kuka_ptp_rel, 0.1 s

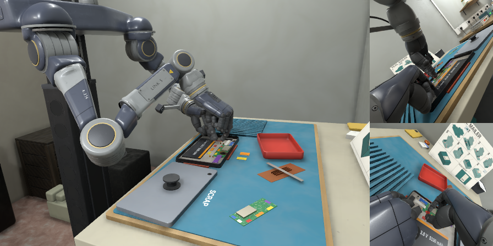R joints 17 48 -64 104 18 -100 54, 476 -29 884, -3 0 -100, 100 3 -3, 0, tips 15 35 124, 16 57 125, 7 44 66, -10 40 58, -21 40 53. L joints 66 43 -121 118 -23 -36 61, 438 10 864, 51 -31 -80, -66 46 -60, 0, tips 21 -44 80, 17 -51 125, 6 -44 75, -10 -40 66, -22 -39 60. Torso joints 527. Base. Camera 683 -716 1140, -40 87 -28, 91 40 -5

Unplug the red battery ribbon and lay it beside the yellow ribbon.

R: GRIP(0.0)
R: SET_middle({middle_x 0.0, middle_y 0.0, middle_z -0.9})
R: SET_little({little_x -0.4, little_y 1.0, little_z -1.4})
